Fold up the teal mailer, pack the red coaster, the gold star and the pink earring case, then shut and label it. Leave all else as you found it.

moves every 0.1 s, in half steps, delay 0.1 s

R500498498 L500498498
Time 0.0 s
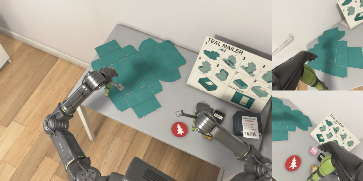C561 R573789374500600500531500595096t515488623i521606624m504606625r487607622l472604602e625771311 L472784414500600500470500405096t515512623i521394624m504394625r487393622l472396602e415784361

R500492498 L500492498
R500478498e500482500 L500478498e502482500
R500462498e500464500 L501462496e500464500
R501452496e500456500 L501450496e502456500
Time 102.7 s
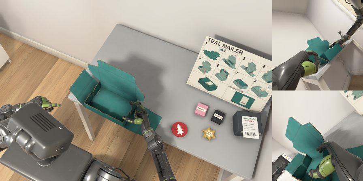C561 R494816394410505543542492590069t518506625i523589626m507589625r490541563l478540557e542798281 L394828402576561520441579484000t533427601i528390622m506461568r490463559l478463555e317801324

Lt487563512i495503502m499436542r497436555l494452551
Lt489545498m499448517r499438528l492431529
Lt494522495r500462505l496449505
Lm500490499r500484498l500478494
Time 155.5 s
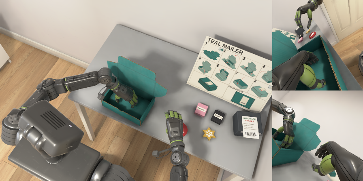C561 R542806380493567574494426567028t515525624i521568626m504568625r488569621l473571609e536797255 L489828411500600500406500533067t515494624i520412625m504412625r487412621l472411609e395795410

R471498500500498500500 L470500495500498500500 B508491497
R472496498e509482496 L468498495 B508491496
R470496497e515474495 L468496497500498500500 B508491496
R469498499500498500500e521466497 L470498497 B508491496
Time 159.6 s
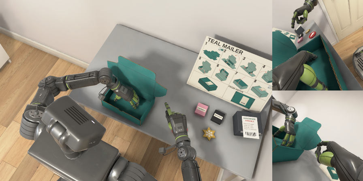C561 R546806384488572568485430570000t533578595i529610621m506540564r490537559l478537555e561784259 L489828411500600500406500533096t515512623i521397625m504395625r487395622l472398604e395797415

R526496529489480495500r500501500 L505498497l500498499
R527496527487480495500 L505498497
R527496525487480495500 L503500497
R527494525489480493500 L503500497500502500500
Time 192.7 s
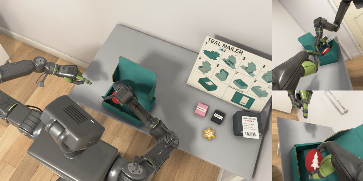C561 R482815415505600501475500597077t515500625i524592625m506592625r490543556l478542551e539800347 L431807429547588497412547506000t533422595i529390622m505460564r490462559l478463555e334749390

hold
hold
R503496497
hold
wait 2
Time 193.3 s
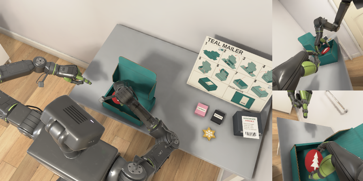C561 R482815415505600501475500597077t515500625i524592625m506592625r490543556l478542551e539800347 L431807429547588497412547506000t533422595i529390622m505460564r490462559l478463555e334749390

R501530496
R501558496
R501564496
R500552498
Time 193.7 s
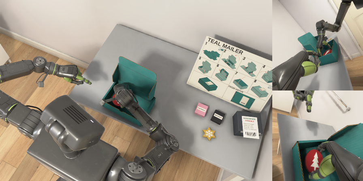C561 R482823414505600501475500597077t515500625i524592625m506592625r490543556l478542551e539803344 L431807429547588497412547506000t533422595i529390622m505460564r490462559l478463555e334749390

R500540498
R500528498
R500514498
hold
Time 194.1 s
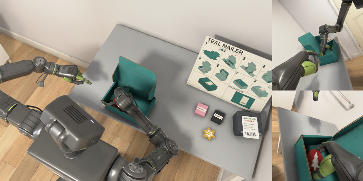C561 R482831415505600501475500597077t515500625i524592625m506592625r490543556l478542551e539807340 L431807429547588497412547506000t533422595i529390622m505460564r490462559l478463555e334749390

hold
Rt500506500i500497500m500498500
Rt500499500i500499500m500499500
Rt500498500i500502500m500502500
Rt500496500i500505500m500505500
Rt500495500i500506500m500509500r500499502l500499501
R500500498i500508500m500510500r500498506l501497503
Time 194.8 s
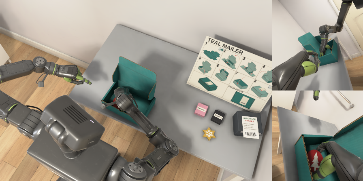C561 R483832415505600501475500597084t515495625i524595625m506594625r490543556l478542551e539807340 L431807429547588497412547506000t533422595i529390622m505460564r490462559l478463555e334749390

Rt501500500i500504500m500508500r500499504l501498505
Rm500506500r500497504l500499503
Rt500501500r500499505l500500502
Rl500500503
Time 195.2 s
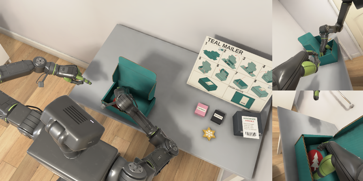C561 R482832414505600501475500597092t515494625i524600625m506603625r490540561l478539555e539807340 L431807429547588497412547506000t533422595i529390622m505460564r490462559l478463555e334749390

Rm500501500
Rr500500502l500500503
Rm500499500r500500501
R502490498
R502476498m500498500
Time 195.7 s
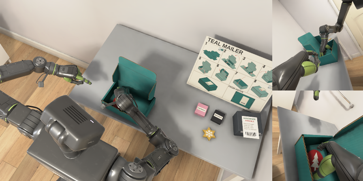C561 R482832415505600501475500597093t515494625i524600625m506603625r490540566l478539559e539807340 L431807429547588497412547506000t533422595i529390622m505460564r490462559l478463555e334749390

R500456498m500498500l501500501
R498442498m500498500
R500432498
R501428496
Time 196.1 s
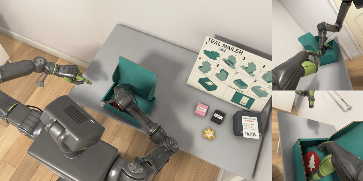C561 R482823415505600501475500597092t515494624i524600625m506601625r490540566l479539560e539804343 L431807429547588497412547506000t533422595i529390622m505460564r490462559l478463555e334749390

R501440496
R500472498
hold
hold
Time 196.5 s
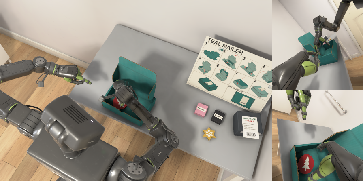C561 R482812414505600501475500597092t515494624i524600625m506600625r490540566l479539560e539800348 L431807429547588497412547506000t533422595i529390622m505460564r490462559l478463555e334749390

R521482470500494500500t500511500i500488500m500488500
R542466442500486500500t500508501i499495501m500495500l500500499
R557472423500482500500t500502500i500497500m500497500l499500500
R562486416500482500500t500502499i500497499m500496500l500499500e568494427
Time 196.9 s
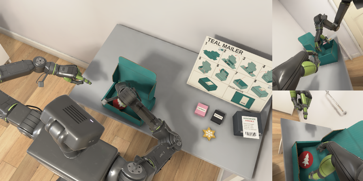C561 R487809409505600501470500596076t515501625i524592626m506593625r490540566l479539560e544799344 L430807429547588497412547506000t533422595i529390622m505460564r490462559l478463555e334749390

R566492417500488500500t500501499i500498499l500500501
R570492418i500496500
R573494422t500504500i500497500m500498500
R578494428498504502500t501517500i499490500m500492499r500501498l500500498
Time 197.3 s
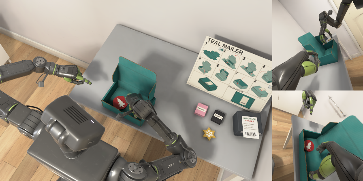C561 R501806391505600503462500593073t515502624i524591625m506589625r490540566l479539560e558798325 L431807429547588497412547506000t533422595i529390622m505460564r490462559l478463555e334749390

R586496438498510502500t500501500i500499500m500499500r499500500l500500499
R594496448500516500500t500498500m500501500r500500501
R600498459500520500500
R600500467498524500500
